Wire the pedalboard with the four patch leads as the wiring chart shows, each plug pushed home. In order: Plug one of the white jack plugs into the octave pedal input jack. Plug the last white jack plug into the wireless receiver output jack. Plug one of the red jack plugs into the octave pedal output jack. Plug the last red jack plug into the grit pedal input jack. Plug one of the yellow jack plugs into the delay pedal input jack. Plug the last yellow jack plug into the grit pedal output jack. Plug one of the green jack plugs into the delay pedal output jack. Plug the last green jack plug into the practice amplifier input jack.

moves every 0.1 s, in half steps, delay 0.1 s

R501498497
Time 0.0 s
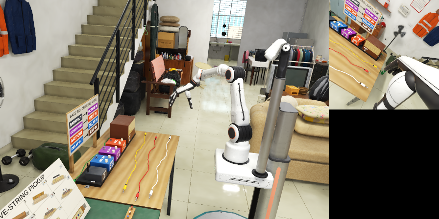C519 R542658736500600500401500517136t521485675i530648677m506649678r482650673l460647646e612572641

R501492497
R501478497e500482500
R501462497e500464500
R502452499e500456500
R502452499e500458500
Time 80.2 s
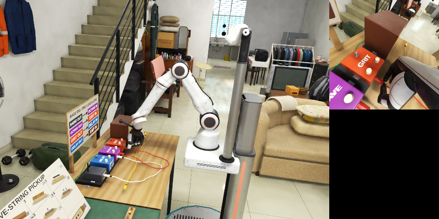C519 R450720653477594476508526596004t524548654i525585657m509562605r486557594l470555585e526567628

R507498500
R507498500
R507500500
R509500499t500504500i500497500
Rt500506500i500495500
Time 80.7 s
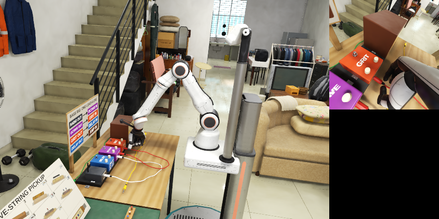C519 R452720653477594476508526596007t524546654i525587657m509562606r486557594l470555585e527566628

R502498499i500495500
R498498501i501495500
R498498501t501502500i501495500
Rt501503500i501494500
R500498500t500503500i500494500
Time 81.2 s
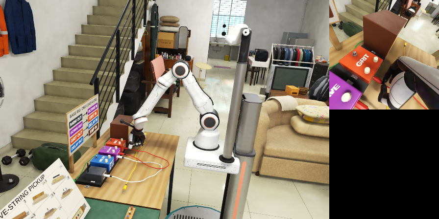C519 R452720653477594476508526596000t524552654i526580657m509562606r486557594l470555585e527566628

R498498501t500499500i500499499
R496498500t501507496i501492495m500500498r500500498l501500498
R495498499t502515493i503485491m500499495r500500496l501500496
R495496499t503520490i504481489r500500496
R493496500m500500495r500500496l501501496
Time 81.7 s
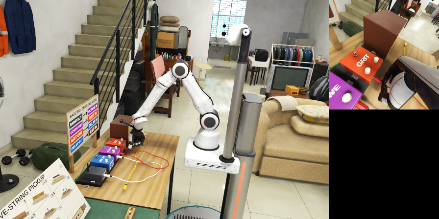C519 R451720653478594476508526596000t524554654i526576656m509562603r486557592l470555583e527567628

Rm500500495r500500496l501501496
R491498501r500500496
Rm500500496r500501496l500501497
Rm500500496r500501496l500501497
hold
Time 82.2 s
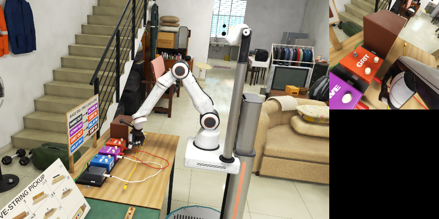C519 R451720653477594476508526596000t523555654i526576656m510561596r486557586l470557577e526567628

Rm500500496r499501496l500501497
R489494502
R485492502m500501497r499502498l500501498
R486494499
R488496496m500502499r500502499l500501499
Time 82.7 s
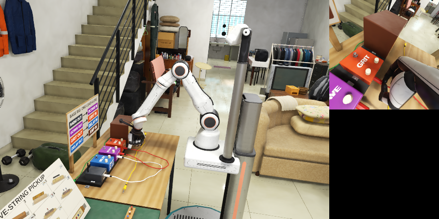C519 R451720654478595476508526596000t523555654i526576656m510562590r486559581l469559573e526567628

R488498496
R487500498
R488500500
R489500505
R489498505
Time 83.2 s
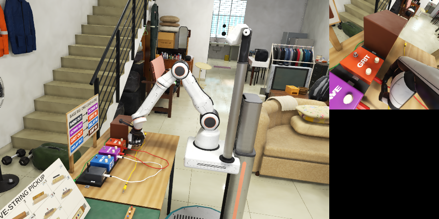C519 R451720653477594476509526596000t523555654i526576656m510564589r486560580l469560572e526567628

R490496503
R488494500
R489492497
R493496497
R499500498
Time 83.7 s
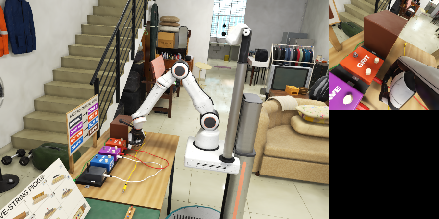C519 R451720654477595476509526596000t523555654i526576657m510564589r486560580l469560572e526567628

R502500499
R502500499
R497500499
R493500500
Rt503512494i503488493m499500503r500499502l501499502
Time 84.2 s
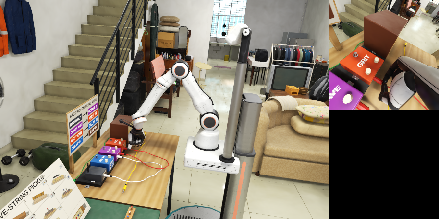C519 R451720653477594476508526596000t523555654i526576657m510564589r486560580l469560572e526567628

R496498500t502502498i501499497m499500506r500498509l501498505
R497498499t501496501i499507500m499500511r500498507l502496508
R497498499t500495501i497508500l501497509
Rt500495501i498507501m500499505r500498505
Ri499503500m500500503l500500504
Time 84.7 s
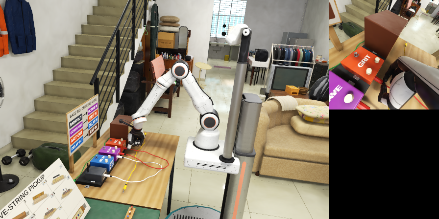C519 R450720653477594476508526596002t524551655i526584657m509563600r486558588l470555582e526567628

Rt500499500i499500500m500500503r500499504
Ri500499500m500500503r500500502
Rt500498500i500502500r500501502
R503494501t500493500i499506500m500499502
R504486500
R511472495
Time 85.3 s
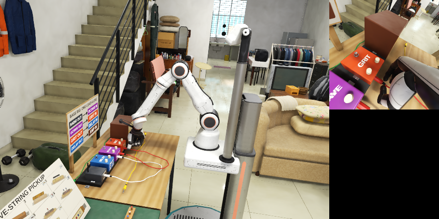C519 R450720653477594476508526596008t524546655i525588657m509562605r486557594l470555585e526567628

R519460489500498500500
R530450472503488501500
R537446457503478501500
R532456445505470501500
R525468441505464501500
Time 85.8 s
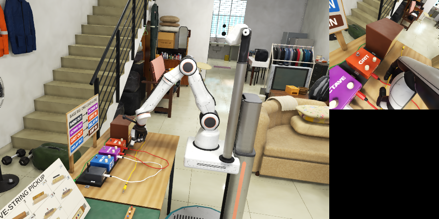C519 R456708647479595476499524597014t524542655i524591657m509562605r486557594l470555585e539559624

R516478434505462501500
R508486432505462501500
R504490430505462501500
R500492427505462504500
R500496427504464502500
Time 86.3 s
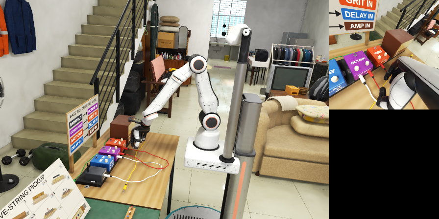C519 R460703629485596477465517592014t524542655i524591657m509562605r486557594l470555585e550555619

R499500428505464501500
R497502429505462501500
R497502429504462502500
R497504429505464504500
R499506428505464504500
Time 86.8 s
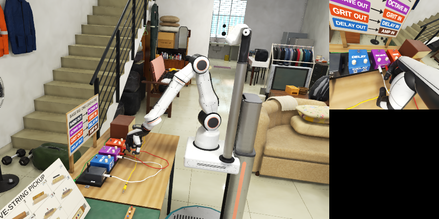C519 R460703610492597479435510575014t524542655i524591657m509562605r486557594l470555585e551555615

R499508428504464502500
R497508429504462502500
R497510429504462502500
R498512431504464502500
R496514432505464504500
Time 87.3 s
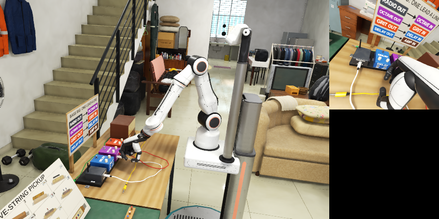C519 R459705590496599483413505549014t524542655i524591657m509562605r486557594l470555585e548556610

R497516437505466504500
R497520441504468502500
R498524447504472502500
R497528453502476503500
R497532457501480502500
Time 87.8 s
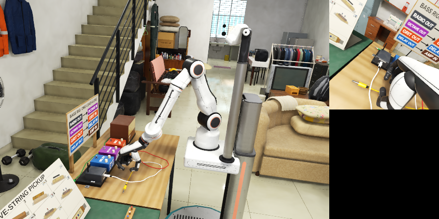C519 R458711573499599489402501519014t524542655i524591657m509562605r486557594l470555585e541560603

R496532470498488501500
R498528480498494501500
R500514493
R500502500
hold
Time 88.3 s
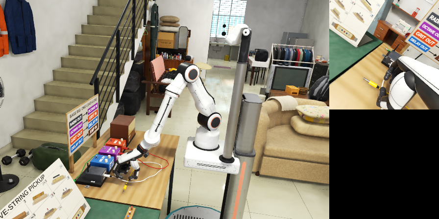C519 R457719565500599490400500508014t524542655i524591657m509562605r486557594l470555585e535565598

hold
hold
hold
R501512483497500502500t500502500i500498500
R500526469494502501500
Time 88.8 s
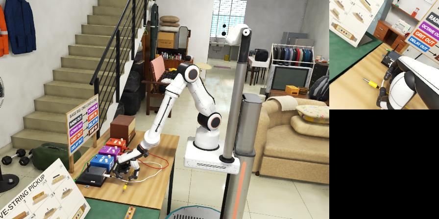C519 R457719565499599489400500508014t524542655i524591657m509562605r486557594l470555585e535565598

R500536469494502501500
R501538478494502501500t500503500i500497500
R501534490494502501500t500504500i501494500
R501524497
R503514501t500503500i501494499
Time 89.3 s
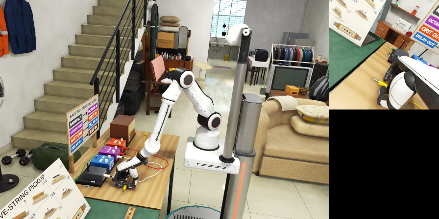C519 R457729558498599484400500510007t524546655i525586657m509562605r486557594l470555585e528571592

R503506501500500500500t500503500i500494500
Ri500495500
Rt500498500i500499500
Rt501502499i501496498m500500499r500500499l500500499
Rt501506498i501493497m500500496r500500496l501500496
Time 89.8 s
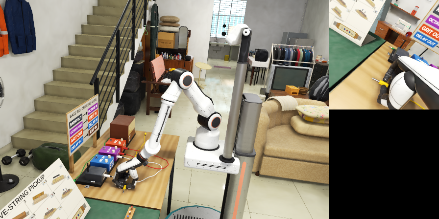C519 R457730558497599484401499510002t524548654i526581657m509562605r486557594l470555585e527572591

R504502502t501510496i502489495m500500495
R504492502t502515494i503485492m500500495r500500496l501501496
R504480502t502517493i503483491m500500495r500500496l501501496
R503468505499506498500t502516494i503485492m500500496r500500496
R502466511496514498500t501511496i502489495m500500496r500501496l500501497
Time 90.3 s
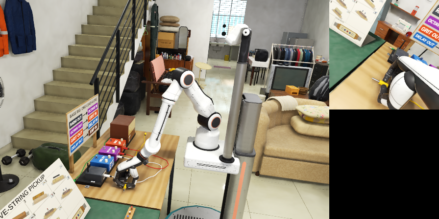C519 R457727558498599484401499510000t524550654i526579656m509562597r486557587l470556578e528571592

R503472512496518498500t502512495i502488494m500500496r499501496l500501497
R505478511498520497500t502514494i501486493m500500496r499501496l500501497
R503480510498520497500t502516493i503484491m500500496r499501496l500501497
R502482511498520497500t502517492i503483490m500501497
R503482512499522498500t503518491i502482489r500502498l500501498
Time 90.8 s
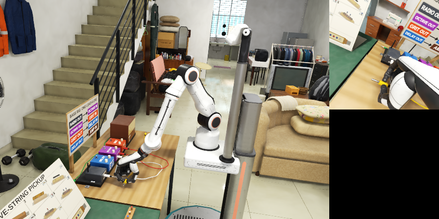C519 R458721561497598482404502528000t524550654i528579657m509562591r486558581l469558574e534567594

R504482514499522498500m500502498l500501499
R503484517496524498500r500502499
R502482520495526496500
R505482523497528495500
R504484526497530495500
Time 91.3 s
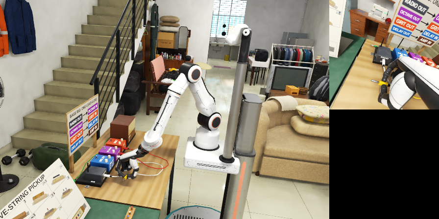C519 R458716565495598479413506550000t524551654i530579657m509564589r486560580l469559572e537564595

R505486527495532496500
R505486532495536496500
R506490534497536495500
R505494535497536495500
R505496535495536496500
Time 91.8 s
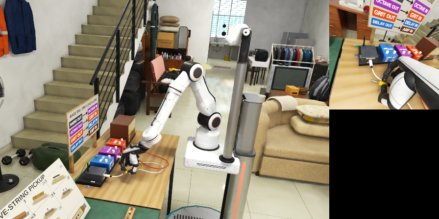C519 R459713573491597477435512575000t524551654i530579657m509564589r486560580l469559572e540562597

R503498536494536494500
R502502534494536494500
R499506533495536496500
R495508531497536495500
R490510530497536495500
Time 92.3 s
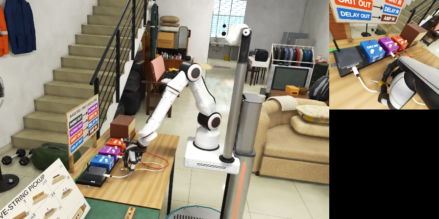C519 R459714581486596476465518592000t524551654i530579657m509564589r486560580l469559572e538563598

R486512527495536496500
R485512525494536494500
R480510521494536494500
R478510518495534496500
R476510515496528498500
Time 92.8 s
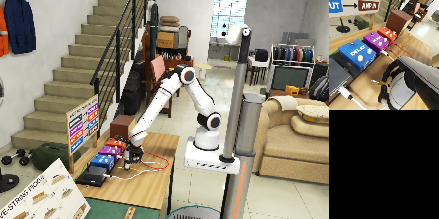C519 R454717588482595476500524597000t524551654i530579657m509564589r486560580l469559572e530567598

R475510513496522498500
R476508510497514499500
R476506510500506500500
R485502507500502500500
R495500503t502514494i499485492r499501499
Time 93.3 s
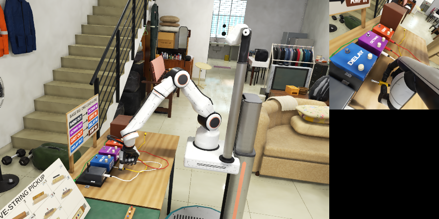C519 R447720590480595477515526596000t524551654i530579657m509564589r486560580l469559572e523573598

Rt502510496i498489494m500500499r499502498l500501499
Rt502508497i500491495
Rr500501499
Rm500500501l501499500
R501496502500502500500
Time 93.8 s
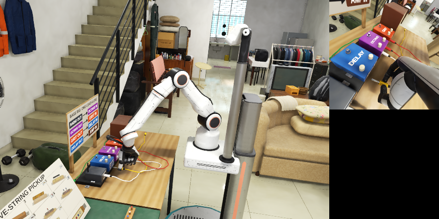C519 R446720591480595477515526595001t524550654i526579657m509564588r485562578l468560571e522573598

R496496505498512497500
R492496507498520492500
R492498507498514492500t501510496i501490495r500500501l501500501
Rt502512495i502488493
R501498502t502514494i503486492
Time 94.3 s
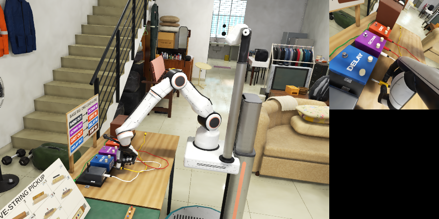C519 R445720591482596478526526593001t523550655i526579657m509564589r486562579l469560572e520575599

R500496500t501510496i502490495r500500499
Rt501509496
Ri500491495
Ri501490495
hold
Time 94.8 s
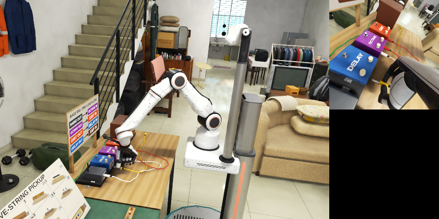C519 R445720591482596478526526593001t523550654i526579657m509564589r486561579l469560572e520575599

hold
hold
R502498503
hold
hold
hold
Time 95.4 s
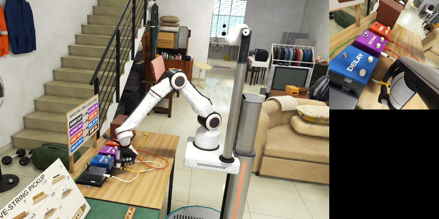C519 R445720592482596478526526593001t523550654i526579657m509564589r486561579l469560572e520575599

R497498502500504500500
R491498505502506499500
R489498505t500509496i502490494r499500500
R489498505500502500500
R490498503
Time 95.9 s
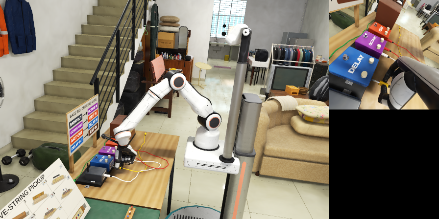C519 R443720592482596479528525593001t522550654i526579657m509564589r486561579l469560572e518577599

R493498504
Rt501510496i502489494
Rt501511496i502488494
Rt502513494i503486492
Rt501514493i503485491
Rt502516492i504483490
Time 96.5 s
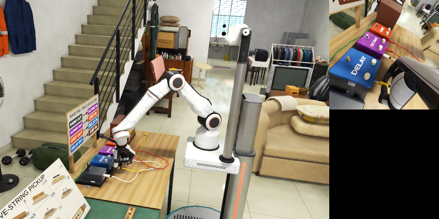C519 R441720593482596479529526592000t522550654i526579657m509564589r485561579l469560572e517578599

R498496501t502519491i504481488
R492496502
R486498504
R486498504
R488496503t502510496i502489494
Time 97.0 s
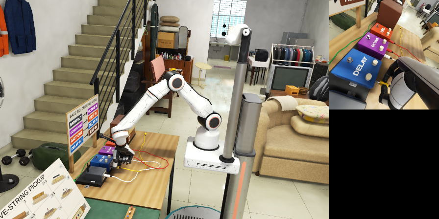C519 R439720593482596479529525592000t521551654i527579657m509564589r485561579l469560572e516578599

Rt502501500i500499500l500500501
R496498500t502499500i500501500l500500501
Rt502498500i499501500l501500500
R504500502t501498500i499502500l501500500
Rt501497500i500502500
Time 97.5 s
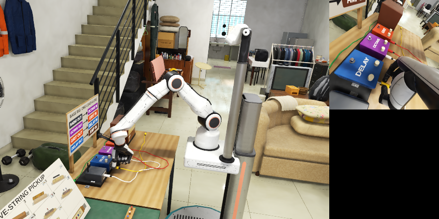C519 R438720593482596479529526592002t521549654i526581657m509564589r485561579l468560573e516579599

R516500500t501494500i499507499m500499505r500499502l500499502
R540500492t502494500m500499508r501497508l502496505
R546500491t502507501i500495500m500498515r501496514l502496512
Rt502508500i501495500
Rt501508500i501495500
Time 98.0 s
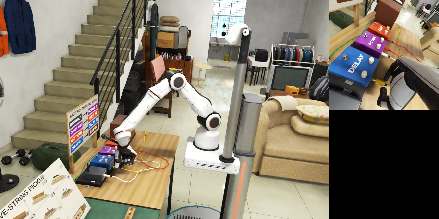C519 R444720592482596479529526592008t523545655i525586657m509562598r486558588l470556579e519576599

Rt501504500i501495500
R499498503t500498500i500495500
Rt501500499i500498499
R495498503t501508495i501493495m500500497r500501497l500501497
R489498502t503516492i503487491m500500495r500500496l501500496
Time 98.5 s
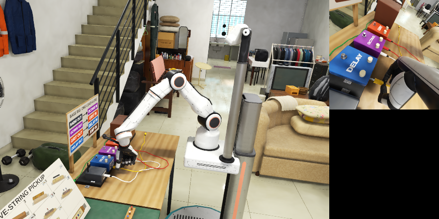C519 R444720592482596479529525592000t524550655i526579657m509562605r486557594l470555585e519576598

R482496501t503517491i503485490r500500496l501501496
R478494502t504515493i503485491m500500495r500500496l501501496
R480494502t504516492i503485492m500500496r500500496
R485496502i503485493m500500496r500500496l500501497
Rm500500496r500501496l500501497
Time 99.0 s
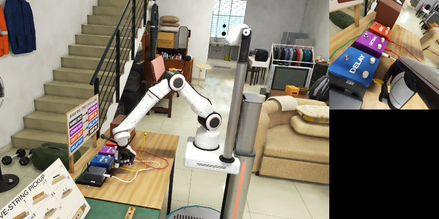C519 R442720592482596479529525592000t522554653i526577654m509562598r486557587l470557579e517578598

R488496503i503485492m500500496r500501496l500501497
Rm500500496r499501496l500501497
Rm500501496r499501497l500501497
Rt505517492i503484492r499501497
R491496501
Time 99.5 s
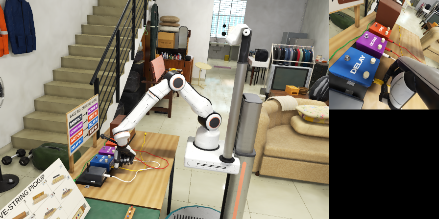C519 R441720592482596479529525592000t522554654i527577655m509562591r486558582l469559574e517578599

R489494502m500501499r500502499
R485492502
R485492502t504518491i503483491r500502499
R490496499
R492498498
